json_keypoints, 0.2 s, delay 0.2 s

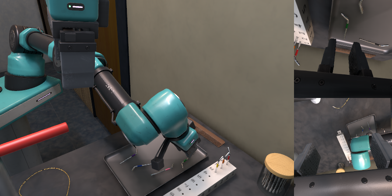R 753 -216 400, -9 -10 -99, -79 62 1, 94. L 874 39 64, 22 41 -89, -92 39 -4, 26. Camera 992 -433 530, -40 75 -53, 88 47 0
{"right": {"points": [763.3, -203.4, 518.6, 797.5, -250.9, 399.4, 708.0, -180.9, 400.0]}, "left": {"points": [847.7, -10.4, 170.2, 852.2, 48.0, 62.9, 895.0, 30.0, 64.9]}}

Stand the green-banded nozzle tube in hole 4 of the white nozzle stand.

{"right": {"points": [763.3, -203.3, 518.7, 797.5, -250.8, 399.5, 708.0, -180.8, 400.1]}, "left": {"points": [848.5, -7.0, 155.4, 859.5, 48.7, 48.4, 889.1, 36.2, 49.8]}}
